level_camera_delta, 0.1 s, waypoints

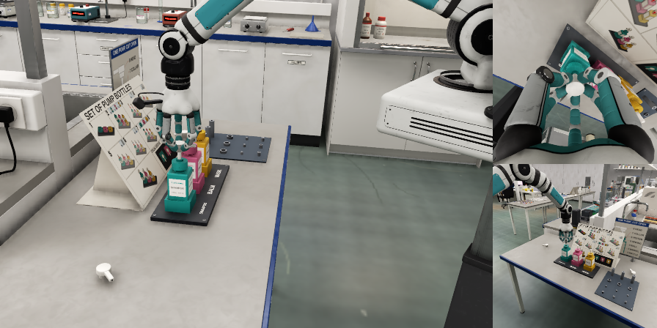R -155 444 1075, 0 100 0, 45 0 89, 23, tips 0 -19 145, 19 -6 145, 12 16 146, -11 16 145, -18 -5 145. Base. Camera 633, 2 42 91, 100 -4 0

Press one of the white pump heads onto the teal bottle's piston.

R501512500500500499486t501529480i460513465m475466464r524467466l538512467 B500500500
